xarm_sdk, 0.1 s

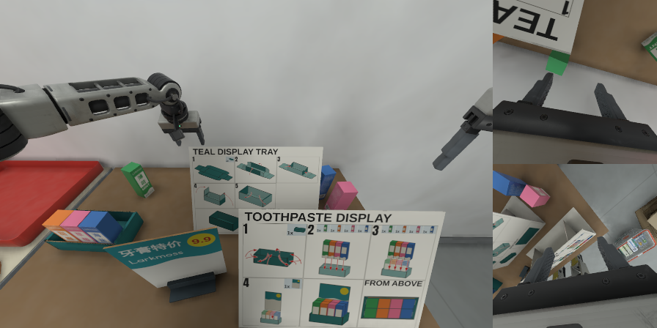R 331 -387 1167, 0 0 -100, -50 -86 0, 75. L 624 199 1039, 35 -1 -94, -3 100 -2, 73. Base. Head 0 40. Camera 125 0 1354, 77 0 -64, 0 -100 0
right.set_servo_cartesian([330.9, -387.3, 1167.1, 180.0, -0.1, -30.3])
right.set_gripper_position(581)
left.set_servo_cartesian([623.7, 198.7, 1039.1, -178.6, 20.4, -177.6])
left.set_gripper_position(564)
base.move(0.0, 0.0, 0.0)
head.move(0.0, 40.1)

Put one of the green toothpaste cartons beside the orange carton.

left.set_servo_cartesian([653.6, 162.6, 1026.9, -179.8, 23.3, -187.7])
left.set_gripper_position(587)
base.move(-0.1, 0.0, 0.0)
